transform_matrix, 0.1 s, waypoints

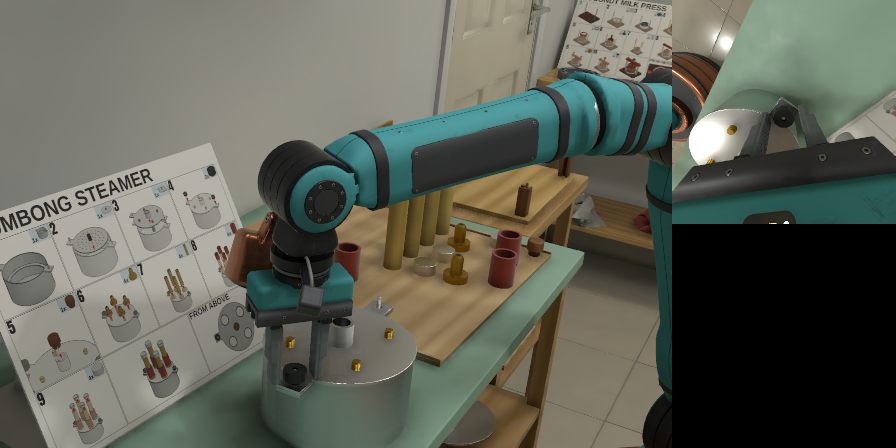R 452 653 942, 0 0 -100, 61 79 0, 40. Camera -23 1442 1514, 45 -81 -39, -86 -51 7
matrix: -0.789 0.614 -0.001 0.452 0.614 0.789 -0.002 0.653 -0.001 -0.002 -1.000 0.942; gripper: 0.040

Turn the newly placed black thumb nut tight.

matrix: -0.996 0.085 0.000 0.452 0.085 0.996 -0.004 0.653 0.000 -0.004 -1.000 0.943
